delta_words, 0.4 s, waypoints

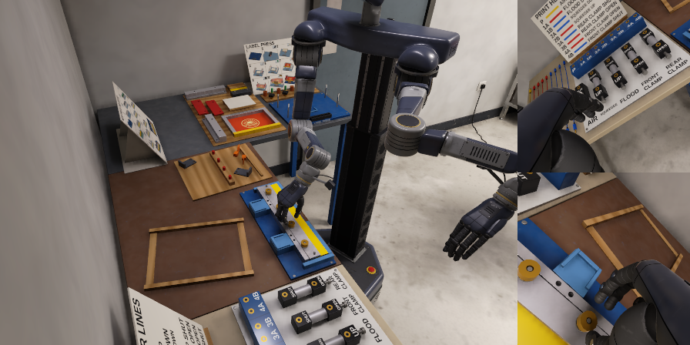R 105 933 975, 0 100 0, -85 0 -53, 33, tips 15 23 124, 24 71 125, 6 71 125, -10 40 66, -21 39 59. L 530 740 677, 0 100 0, 91 0 42, 96, tips 15 12 123, 21 -106 124, 4 -106 125, -13 -107 122, -28 -104 102. Base. Camera 1014, -1 60 80, 100 1 0

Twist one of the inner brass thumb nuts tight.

R right 1 up 1 ccw 28 open 1t500500500i500500500m500500500r500500499l501500499 L right 0 tipaway 0 B500500500
